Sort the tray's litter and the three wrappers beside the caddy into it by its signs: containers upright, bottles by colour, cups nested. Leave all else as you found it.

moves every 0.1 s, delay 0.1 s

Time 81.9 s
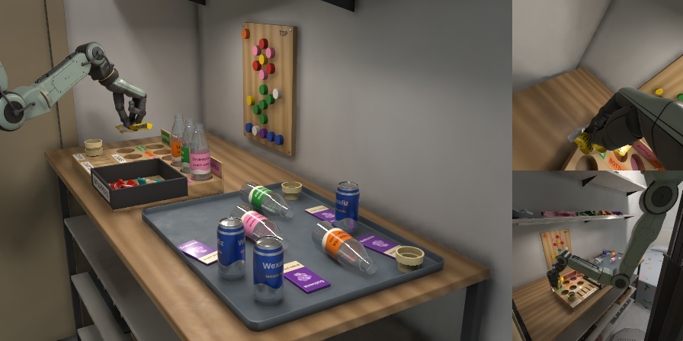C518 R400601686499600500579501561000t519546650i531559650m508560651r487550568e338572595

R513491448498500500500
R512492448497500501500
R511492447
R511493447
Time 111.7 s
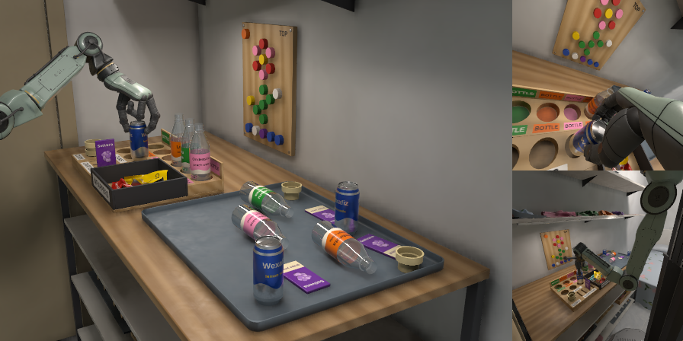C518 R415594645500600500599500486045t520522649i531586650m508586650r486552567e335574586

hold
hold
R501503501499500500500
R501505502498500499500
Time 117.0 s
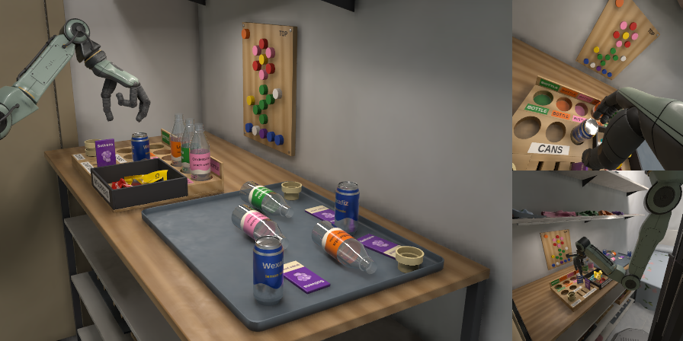C518 R408585642498600496600502508065t519514649i531597650m508598650r487548579e335574580

R501500499 B480501452
B478501448
B476501443
B474501439
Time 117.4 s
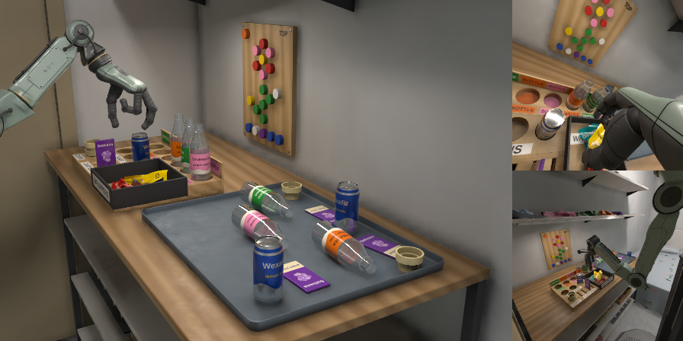C518 R417586617497600496600503492065t519514649i531597650m508598650r487548579e334574568

R499499499 B473502436
B473502434
B472502435
B472502436
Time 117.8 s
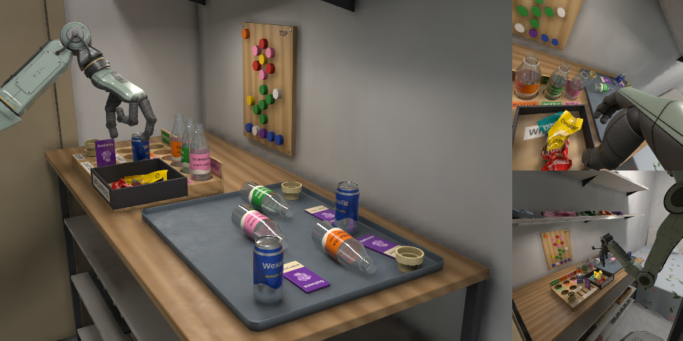C518 R421585584496600497596503472065t519514649i531597650m508598650r487548579e331574554

B472502435
B473502436
B474502438
B475502442
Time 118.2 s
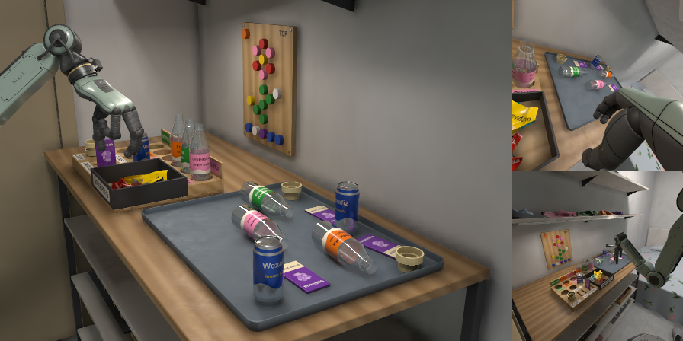C518 R419585552496600498588503453065t519514649i531597650m508598650r487548579e324574540

B477502446
R500500501 B479501450
B481501455
B482501458
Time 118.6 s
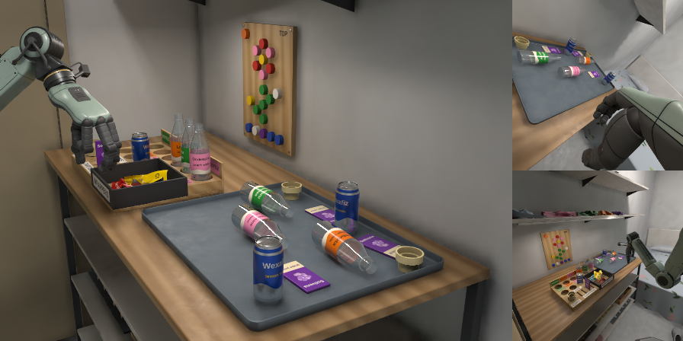C518 R413585527496600499580503440065t519514649i531597650m508598650r487548579e318574530

B485501464
B488501471
B491501478
B494501485
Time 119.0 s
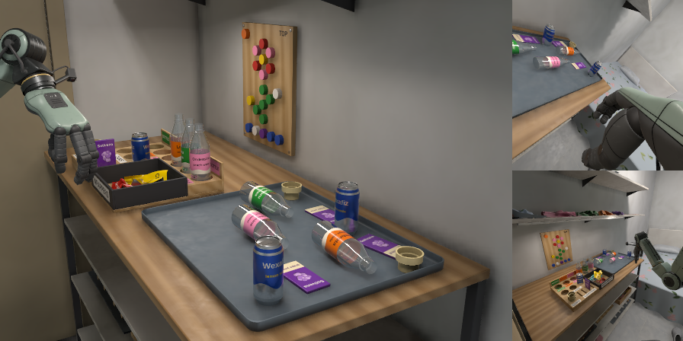C518 R407585512496600499574503432065t519514649i531597650m508598650r487548579e313574525

R501500502 B497501492
B501501495
B506501491
B513500481
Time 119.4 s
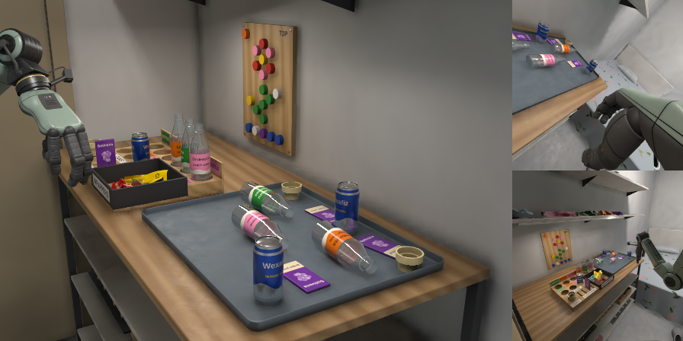C518 R408585511496600499572502431065t519514649i531597650m508598650r487548579e313574525

R501501499 B521500471
B527500462
B533499454
B538498446
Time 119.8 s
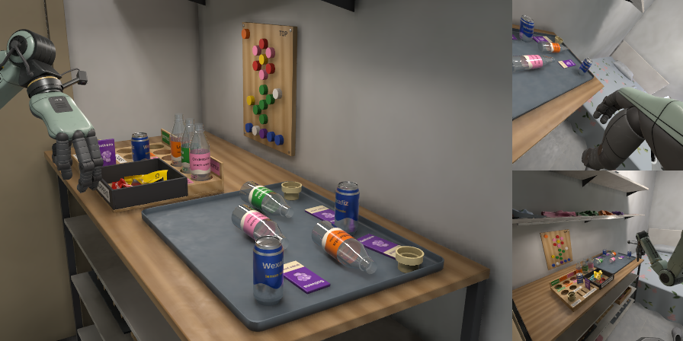C518 R419585498496600499564502423065t519514649i531597650m508598650r487548579e325574523

R500500499 B542498441
B545497438
B548497434
B551496433
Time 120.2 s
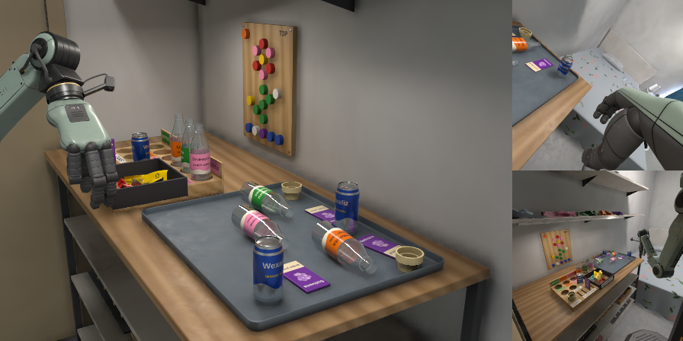C518 R431585478495600500551502414065t519514649i531597650m508598650r487548579e344574517

B552496432
B551496434
B549496437
B547496440
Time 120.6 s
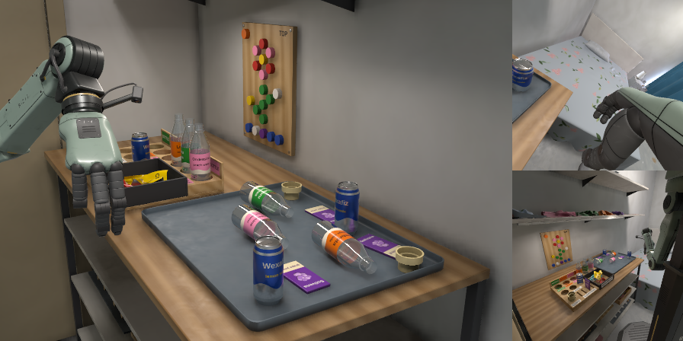C518 R442585449495600501533503405065t519514649i531597650m508598650r487548579e365574505

B544497445
B540497452
B536497457
B530498464
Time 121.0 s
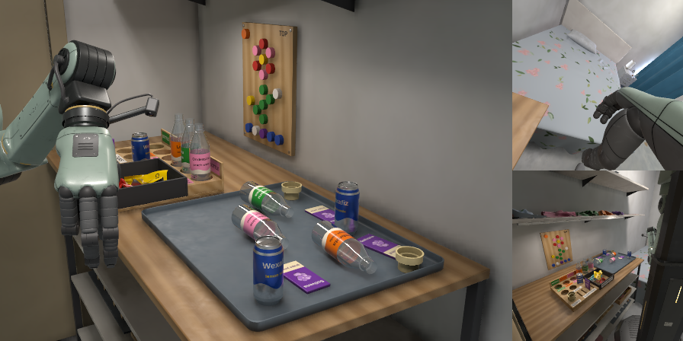C518 R447585423496600502515503401065t519514649i531597650m508598650r487548579e379574493

B524498473
R499499501 B517499480
B510499489
R500499502
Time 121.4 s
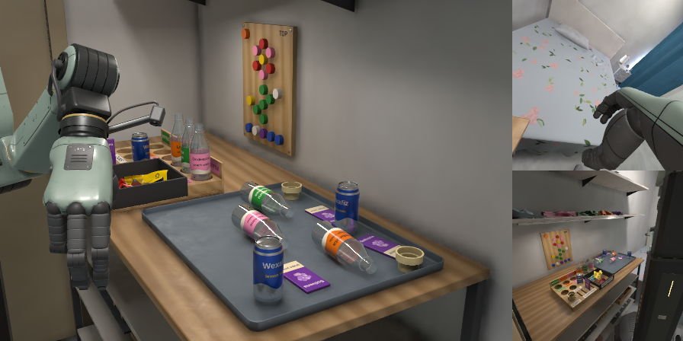C518 R448585415496600502510503401065t519514649i531597650m508598650r487548579e385574487

B501499506
B500499517
B500499530
R501501500 B500499540
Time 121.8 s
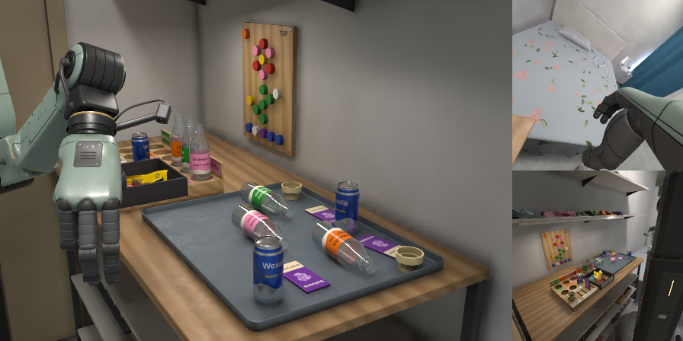C518 R453585421496600502516503401065t519514649i531597650m508598650r487548579e386574489

R501500501500499500500 B500499549
B500499555
R500500501 B500499558
B500499558
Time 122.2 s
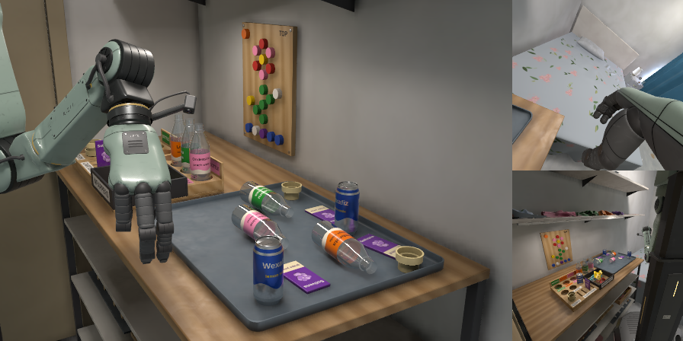C518 R466585439496600501532503405065t519514649i531597650m508598650r487548579e389574495

B500499555
B500499549
B501499541
B501499531
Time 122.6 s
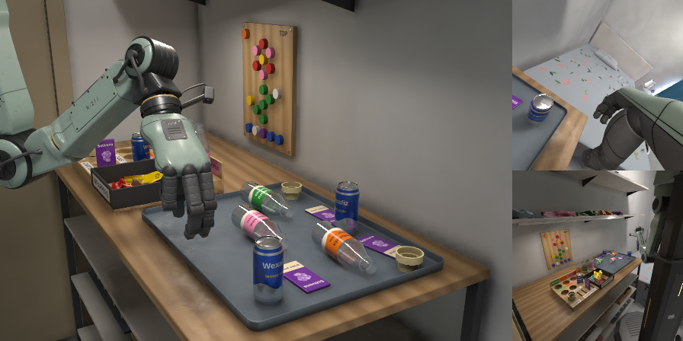C518 R476585458495600500548502412065t519514649i531597650m508598650r487548579e390574501

R500500499 B500499520
B500499508
R499499498
hold
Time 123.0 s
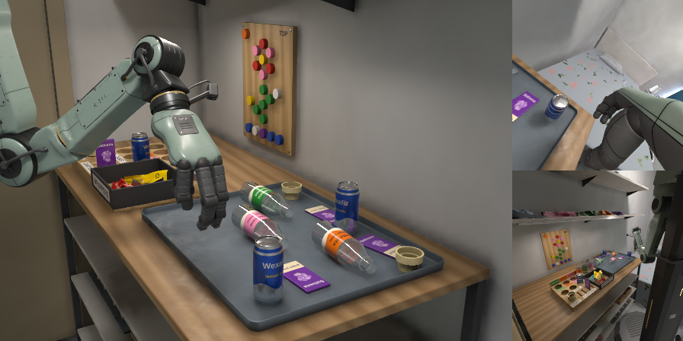C518 R477585461495600500550502413065t519514649i531597650m508598650r487548579e391574502

hold
hold
R500500501
hold
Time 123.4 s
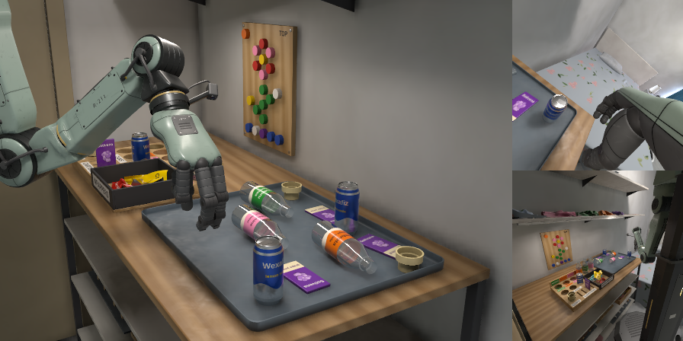C518 R477585461495600500550503413065t519514649i531597650m508598650r487548579e391574502

hold
hold
R510500509500495500500t500499500i499502500m500502500 B500500500
R521500520500490500500
R530501529501486500500i500502500
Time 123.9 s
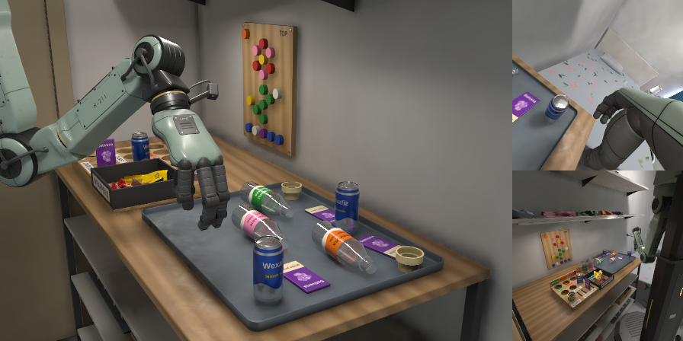C518 R480585464495600500554503416066t519514649i531598650m508598650r487548579e393574502

R536501534501483499500t500499500
R538501537501482499500
R538500538501482499500
R537500538501482499500
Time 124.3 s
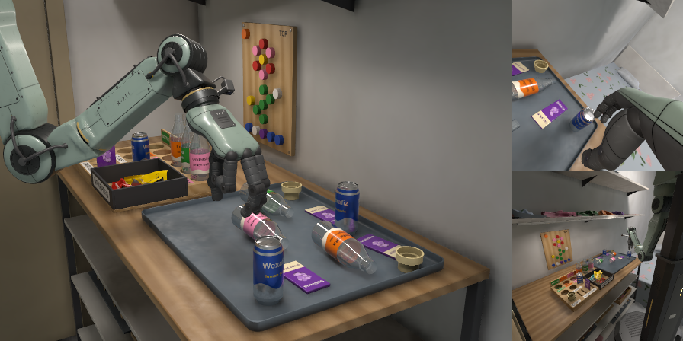C518 R498586481495600500576503435068t519513649i531599650m508599650r487548579e401572504

R538501538501481499500
R538501537501481499500
R538500537502482499500
R538501538502482498500
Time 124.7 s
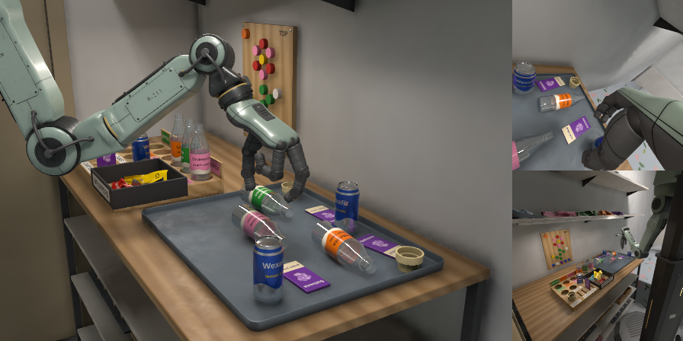C518 R514586498495600499591504459068t519513649i531599650m508599650r487548579e412568506

R538501538501483498500
R537501537501483498500
R537502537501483498500
R538503537501483498500
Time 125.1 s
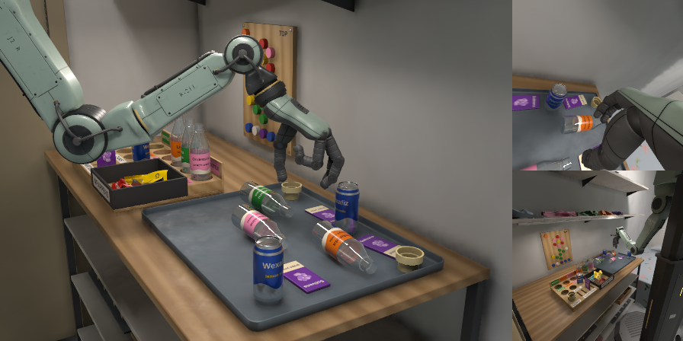C518 R529587512497600499598503481068t519513649i531599650m508599650r487548579e423562510

R538504537501484498500
R536508536501485498500
R534512535501487498500
R526514527501491498500
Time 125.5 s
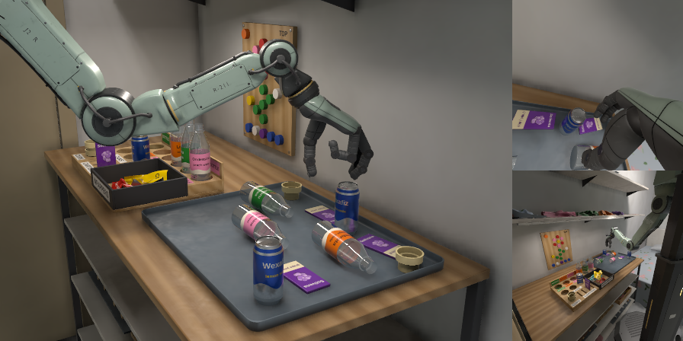C518 R547591531498600499600502507068t519513649i531600650m508599650r487548579e436554514

R518513518501494498500
R509508508
hold
R499500499
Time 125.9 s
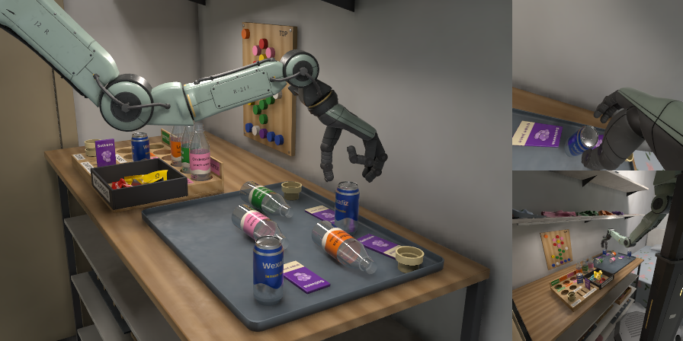C518 R552594536499600500599501513068t519513649i531600650m508600650r487548579e439551516

hold
R500501500
R501507500
R500513500500500499500t500502500i500498500m500498500
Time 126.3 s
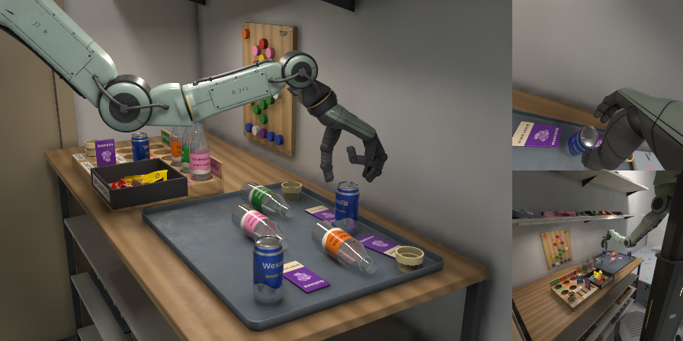C518 R552596536500600500599500513068t519513649i531600650m508600650r487548579e439551515

R499515500t500505500i500495500m500495500
R499516500i500495500m500495500
R500515500t500504500i500495500m500495500
R500514500t500504500i500495500m500495500
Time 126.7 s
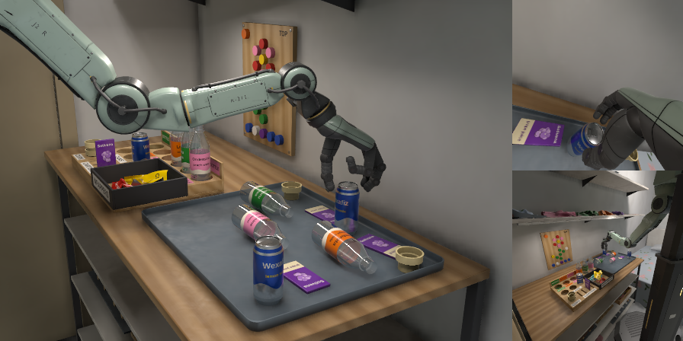C518 R552602536501600500599499513059t519517649i531595650m508595650r487548579e437552515

R500509500t500504500i500495500m500495500
Rt500504500i500495500m500495500
Rt500504500i500495500m500495500
Rt500504500i500496500m500495500
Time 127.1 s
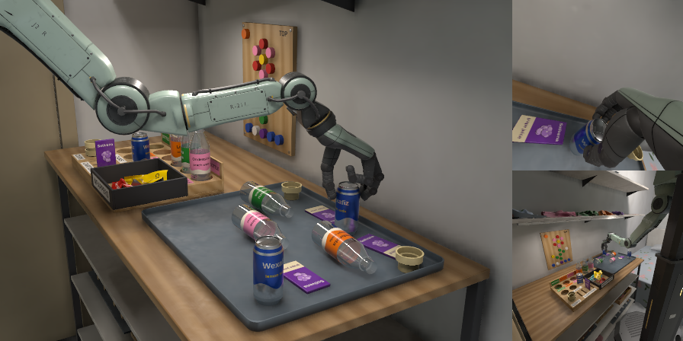C518 R552605536501600500599499513049t520521649i531589650m508588650r487548579e437552515

Rt500499500i500501500m500498500
Rt500504499i499500500m500499499
Rt500509499i499498500m500497499r500500497
Rt501512498i499495499m500496498r500500496
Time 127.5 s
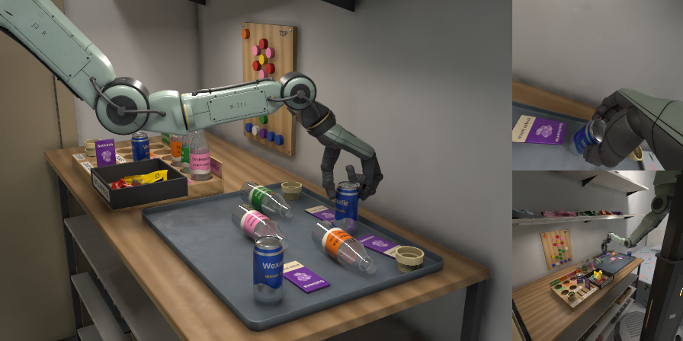C518 R552605536501600500599499513047t520522649i530589650m508588650r487548579e437552515

R500498500
R499491500t501511498i500494499m500493498r500500497
R498482502r500500497
R489475509500499501500r500500497
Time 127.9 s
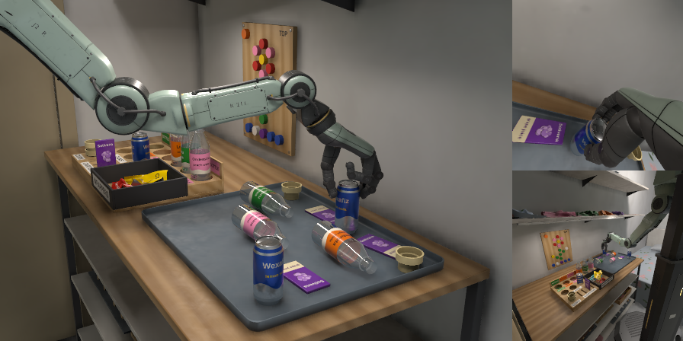C518 R552602536501600500599499513045t520523648i531588650m508587649r487548575e437553516

R479471517501497501500m499494499r500501497
R469475525501496502500r500501497
R462481530501495503500
R458486531502494503500r500501497
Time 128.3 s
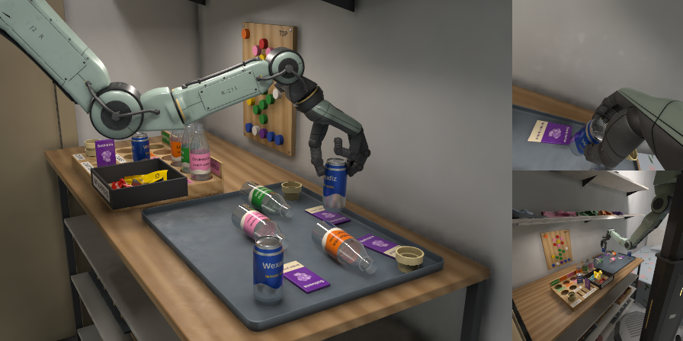C518 R541591544499600501599501517045t520523648i531588650m508587650r487549571e430557518

R457488531502494503500
R457489531501494503500
R456489530501494503500r499502498
R455489529501494503500
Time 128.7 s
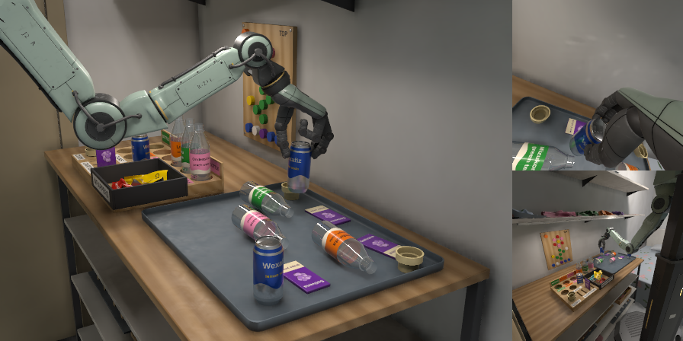C518 R522585558496600503597503526045t520523648i531588650m508587650r487550568e420563521

R455488528501495503500
R454488527501495503500
R454488526500495503500
R454487526500495502500
